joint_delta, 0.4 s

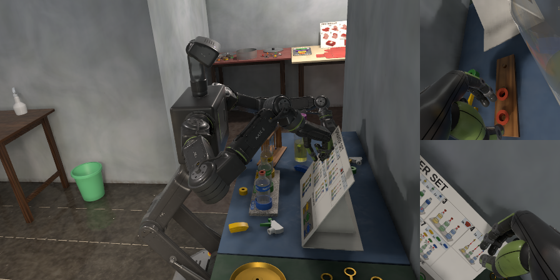R joints 81 73 -51 121 79 -81 34, 449 -289 1112, 10 3 -99, 97 21 11, 4, tips 15 37 125, 24 56 125, 6 56 125, -10 40 66, -21 40 60. L joints 50 43 -39 71 88 -79 -60, 543 280 856, 1 1 -100, -32 95 0, 36, tips 15 -21 125, 24 -72 126, 6 -72 125, -10 -40 66, -22 -39 60. Torso joints 407. Base. Camera 358 -1289 1642, -22 89 -41, 98 19 -11

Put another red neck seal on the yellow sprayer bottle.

R500500500500500500500501t500500500i500500500m500500501r500500500l500500500 L479489489473498532468501t500500500i500500500m500500500r500500500l500500500 B500500500
